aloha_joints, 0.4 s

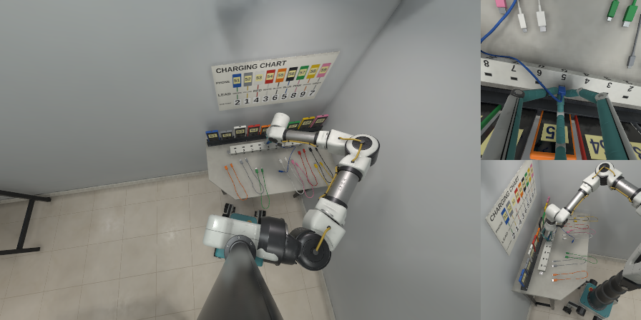R joints 97 29 -121 105 81 -55 -12, 591 -63 54, 13 9 -99, -2 100 8, 5, tips 0 -11 198, 5 11 198, -3 1 196. Torso joints 446. Base. Camera 35 4 1095, 35 7 -93, 20 -98 0
[1.687, 0.501, -2.120, 1.825, 1.408, -0.956, -0.211, 0.03, 0.000, -0.011, 0.198, 0.005, 0.011, 0.198, -0.003, 0.001, 0.196, 0.446, 0.000, 0.000, 0.000]

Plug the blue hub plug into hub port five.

[1.690, 0.504, -2.119, 1.835, 1.408, -0.960, -0.205, 0.00, 0.000, -0.012, 0.198, 0.007, 0.007, 0.197, -0.008, 0.005, 0.197, 0.446, 0.000, 0.000, 0.000]
